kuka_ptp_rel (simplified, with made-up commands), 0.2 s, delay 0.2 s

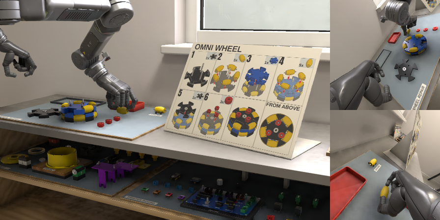R joints 95 18 -123 82 -112 88 -21, 545 -197 29, 17 -2 -98, 9 -100 3, 19, tips 17 24 107, 17 70 108, 6 45 63, -10 43 56, -22 42 51. L joints 45 49 -44 129 49 -80 31, 423 153 136, 0 0 -100, -87 49 0, 14, tips 18 -27 107, 17 -67 108, 7 -44 74, -10 -40 66, -21 -39 59. Torso joints 251. Base. Camera -662 -1024 361, 86 47 -22, 48 -88 -1

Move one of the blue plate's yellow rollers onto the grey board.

R: PTP_REL {A1 -0.20, A2 -0.15, A3 -0.03, A4 -0.28, A5 -0.06, A6 -0.11, A7 -0.02}
R: GRIP(3.9)
R: SET_thumb({thumb_x 0.0, thumb_y -5.1, thumb_z 2.0})
R: SET_index({index_x -0.2, index_y 5.0, index_z 2.0})
R: SET_middle({middle_x 0.0, middle_y -0.1, middle_z -1.0})
